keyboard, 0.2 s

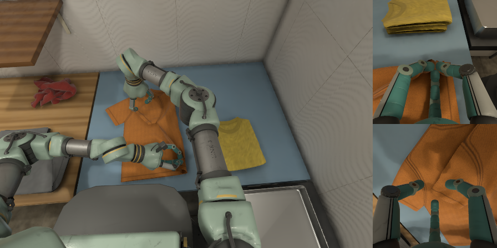R -209 675 520, -11 99 9, 67 14 -73, 47, tips 0 -32 146, 27 15 147, -27 16 147. L -30 687 259, 82 57 8, 36 -40 -84, 2, tips 0 10 143, 8 -4 142, -7 -4 142. Base. Camera 729, 0 86 52, 100 0 0

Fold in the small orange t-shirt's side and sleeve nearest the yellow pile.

R> d2 r3 s1 L> z18
